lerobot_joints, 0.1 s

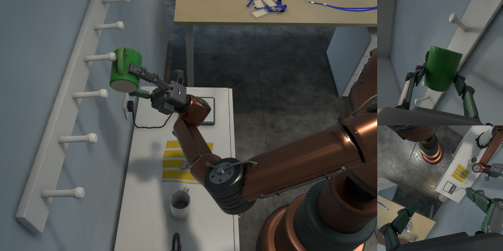R joints 128 34 -78 75 129 -102 73, 508 48 1621, 0 0 -100, 0 100 0, 138. L joints 33 58 -58 79 -65 -103 -140, 604 532 1419, 40 60 70, 61 39 -69, 76. Torso joints 691. Camera 15 833 2076, 44 -39 -81, -68 -73 -2
{"right_j1.pos": 128.2, "right_j2.pos": 33.8, "right_j3.pos": -78.2, "right_j4.pos": 74.6, "right_j5.pos": 129.0, "right_j6.pos": -102.3, "right_j7.pos": 72.7, "right_grip.pos": 100, "left_j1.pos": 33.3, "left_j2.pos": 57.8, "left_j3.pos": -58.5, "left_j4.pos": 79.0, "left_j5.pos": -65.1, "left_j6.pos": -102.6, "left_j7.pos": -139.7, "left_grip.pos": 55, "t1.pos": 691.1}

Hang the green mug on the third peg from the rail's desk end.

{"right_j1.pos": 128.2, "right_j2.pos": 33.9, "right_j3.pos": -78.2, "right_j4.pos": 74.7, "right_j5.pos": 129.0, "right_j6.pos": -102.3, "right_j7.pos": 72.7, "right_grip.pos": 100, "left_j1.pos": 33.6, "left_j2.pos": 57.7, "left_j3.pos": -58.4, "left_j4.pos": 78.0, "left_j5.pos": -64.9, "left_j6.pos": -102.1, "left_j7.pos": -139.1, "left_grip.pos": 44, "t1.pos": 691.1}
